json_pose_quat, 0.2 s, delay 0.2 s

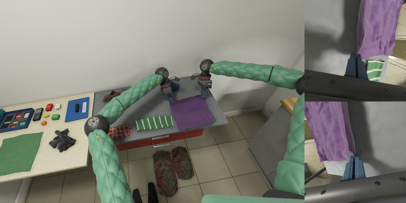R 772 -341 825, -37 17 -91, 92 -6 -38, 2. L 800 -124 824, -41 -19 -89, -90 22 37, 2. Base. Camera 145 148 1645, 64 -13 -75, -28 -96 -7
{"right": {"position": [0.772, -0.341, 0.825], "rotation": [0.191, -0.724, -0.658, 0.080], "gripper": 0.002}, "left": {"position": [0.800, -0.124, 0.824], "rotation": [0.226, 0.622, -0.748, -0.058], "gripper": 0.002}, "base": [0.000, 0.000, 0.000]}

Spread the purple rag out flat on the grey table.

{"right": {"position": [0.798, -0.343, 0.807], "rotation": [0.201, -0.722, -0.657, 0.088], "gripper": 0.000}, "left": {"position": [0.826, -0.127, 0.807], "rotation": [0.231, 0.621, -0.746, -0.070], "gripper": 0.000}}
